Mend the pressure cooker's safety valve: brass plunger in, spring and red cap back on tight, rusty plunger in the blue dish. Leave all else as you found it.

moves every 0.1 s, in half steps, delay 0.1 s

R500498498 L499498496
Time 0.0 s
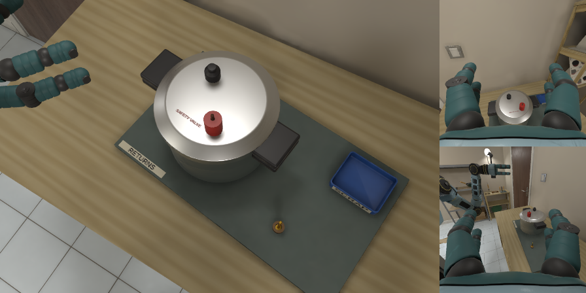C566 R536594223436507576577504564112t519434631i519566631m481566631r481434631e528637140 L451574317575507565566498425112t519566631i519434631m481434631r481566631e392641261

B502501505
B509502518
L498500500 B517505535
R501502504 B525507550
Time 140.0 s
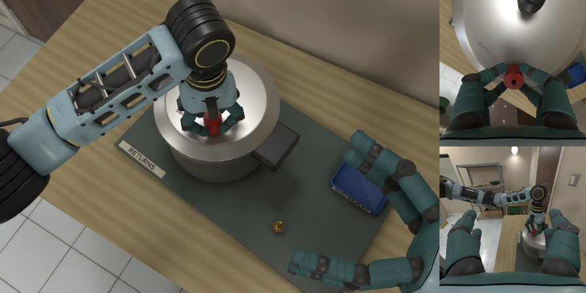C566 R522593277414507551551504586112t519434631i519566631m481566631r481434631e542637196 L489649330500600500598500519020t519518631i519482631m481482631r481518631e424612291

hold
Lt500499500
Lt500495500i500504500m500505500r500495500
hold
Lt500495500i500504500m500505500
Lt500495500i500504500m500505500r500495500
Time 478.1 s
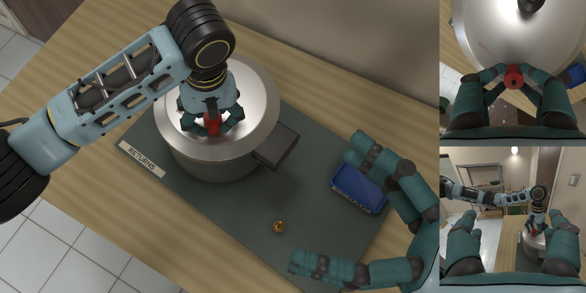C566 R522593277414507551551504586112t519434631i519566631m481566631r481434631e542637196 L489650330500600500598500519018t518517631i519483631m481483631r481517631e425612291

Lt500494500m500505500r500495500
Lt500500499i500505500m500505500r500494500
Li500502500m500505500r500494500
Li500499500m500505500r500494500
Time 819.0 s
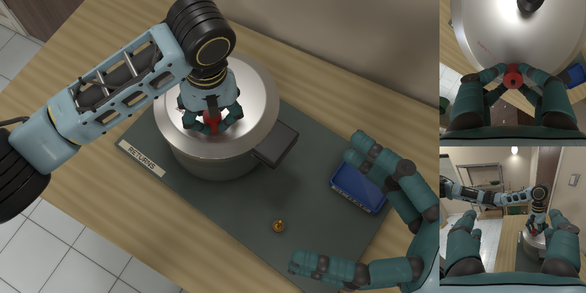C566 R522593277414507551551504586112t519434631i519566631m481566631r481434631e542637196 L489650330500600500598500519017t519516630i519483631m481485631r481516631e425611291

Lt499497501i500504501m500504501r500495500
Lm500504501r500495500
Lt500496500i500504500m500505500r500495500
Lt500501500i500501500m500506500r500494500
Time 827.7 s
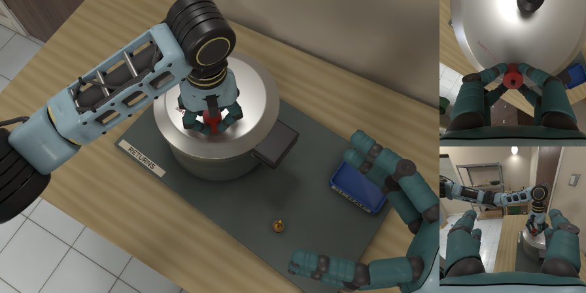C566 R522593277414507551551504586112t519434631i519566631m481566631r481434631e542637196 L489650330500600500598500519013t519514631i519485632m481489631r481511632e425611291

Lt499501500i500500499m500506500r500493500
Lt499496498i500508497m500507497r500492496
Lt500491497i500515494m500512494r500486493
Lt500491497
Li500513495
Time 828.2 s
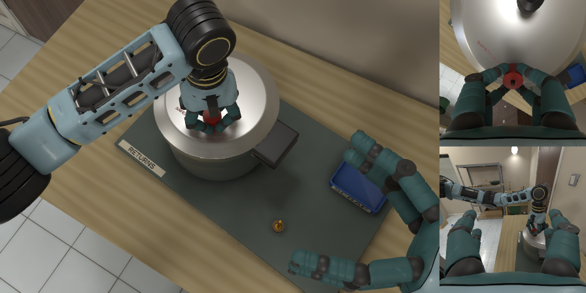C566 R522593277414507551551504586112t519434631i519566631m481566631r481434631e542637196 L489650330500600500598500519007t519512630i519488631m481492631r481508631e425612291

Lm500511495r500487494
Lt500493497i500513494
Lt500492497m500512494r500487493
Li500514494r500486493
Lt499492497m500513494
Li500514494
Li500515494r500485493
Lm500514493r500485492
Lt500494497i500512495m500511495r500488494
Lt500498499i500504498m500504498r500496498
Lt500501500i500499500m500499500r500501500
Lt500503500i500497500m500497500r500503500
Lt500505500i500495500m500495500r500505500
Lt499506501i500494500m500491500r500510500
Lt499506501i500494500m500490500r500510500
Lt499501500i500498500m500495500r500506499
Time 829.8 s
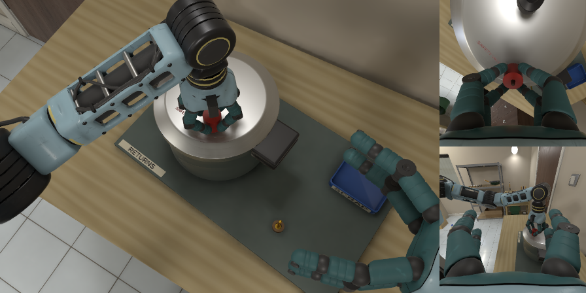C566 R522593277414507551551504586112t519434631i519566631m481566631r481434631e542637196 L489650330500600500598500519019t519518631i519482631m481485631r481516631e425611291

Lt500499500i500501500r500501500
Lr500499500
Lm500501500
hold
Lt500495500i500505500m500505500r500495500
hold
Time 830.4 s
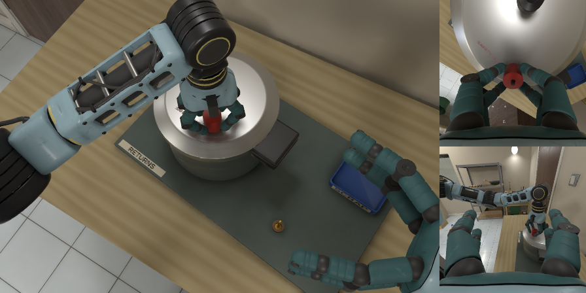C566 R522593277414507551551504586112t519434631i519566631m481566631r481434631e542637196 L489650330500600500598500519017t519517631i519483631m481483631r481517631e425612291

Lt500495500i500505500m500505500r500495500
Lt500501500i500501500m500505500r500495500
Lt500501500m500505500r500495500
Li500499500m500505500r500495500
Lm500499500r500494500
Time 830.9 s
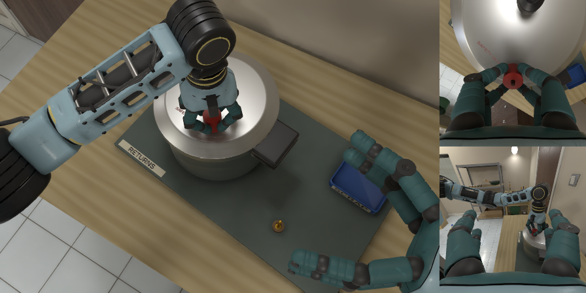C566 R522593277414507551551504586112t519434631i519566631m481566631r481434631e542637196 L489650330500600500598500519014t519515631i519485631m481489631r481511632e425612291

Lm500499500r500493500
Lt500498499i500504499m500504499r500496498
Lt500493498i500511496m500511496r500490495
Lt500489495i500518492m500517492r500485491
Lt500490496i500516493m500515493
Lt499493497i500512495m500511495r500488494
Lt499494498
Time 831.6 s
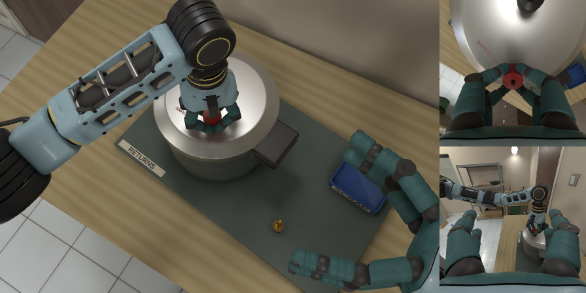C566 R522593277414507551551504586112t519434631i519566631m481566631r481434631e542637196 L489650330500600500598500519010t519513631i519487631m481491631r481509631e425612291

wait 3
Lt500495498i500509497m500508497r500491496
Lt500498500i500503499m500503499r500497499
Lt500501500i500499500m500499500r500501500
Lt500503500i500497500m500497500r500503500
Lt500505500i500496500m500496500r500504500
hold
Lm500497500
Lt500499500i500500499r500502500
hold
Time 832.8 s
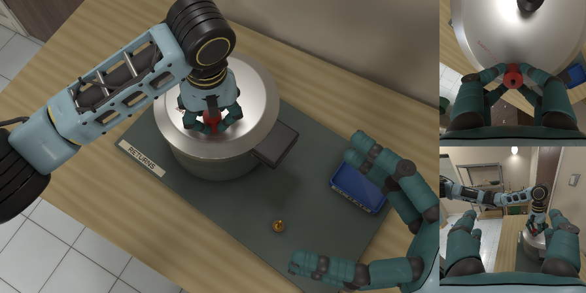C566 R522593277414507551551504586112t519434631i519566631m481566631r481434631e542637196 L489650330500600500598500519017t519516631i519483630m481487631r481513631e425611291

Li500501500r500500499
hold
Lt499501500i500500501m500497500r500504500
Lt499496500i500503500m500504500r500496500
Li500504500r500496500
Li500504500
Lt500502500i500499500m500504500r500495500
